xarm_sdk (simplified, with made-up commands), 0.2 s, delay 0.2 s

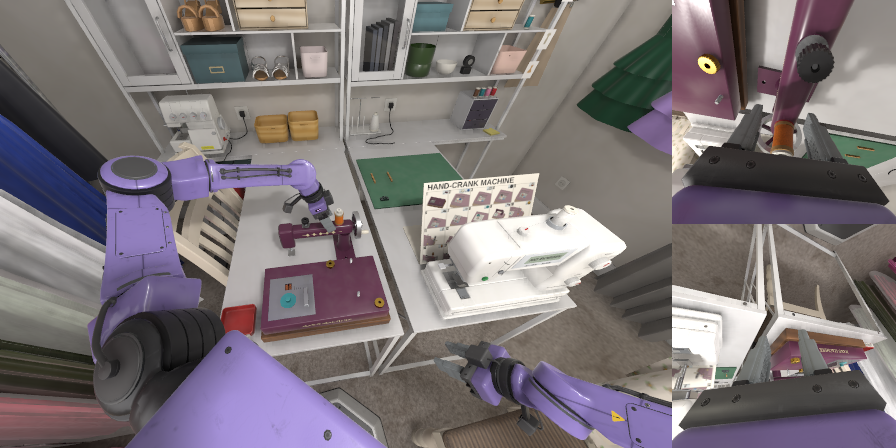R 363 -115 121, 16 57 -81, -96 28 0, 40. L 550 334 169, 22 -26 -94, 75 66 0, 58. Base. Camera 118 41 720, 58 35 -74, 52 -85 0
right.set_servo_cartesian([362.8, -114.9, 121.2, -180.0, 36.1, -106.2])
right.set_gripper_position(363)
left.set_servo_cartesian([550.2, 333.5, 168.6, -179.8, 20.1, 131.5])
left.set_gripper_position(528)
base.move(0.0, 0.0, 0.0)

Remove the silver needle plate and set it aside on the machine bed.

right.set_servo_cartesian([362.7, -114.9, 121.4, -180.0, 36.1, -106.2])
left.set_servo_cartesian([488.4, 317.3, 176.0, -176.4, 14.8, 156.7])
left.set_gripper_position(447)
